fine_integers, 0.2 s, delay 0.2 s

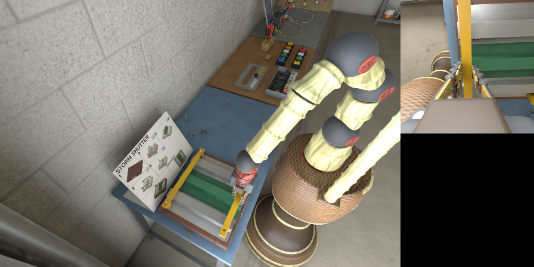R 301 334 938, 0 0 -100, 100 1 0, 25. Base. Camera 226 769 1834, 34 -57 -75, -87 -49 -3
30054,33444,93770,22053,22318,-20,2451,0,0,0

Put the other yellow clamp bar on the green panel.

29993,33472,93216,22044,22310,-34,15,-1,15,1
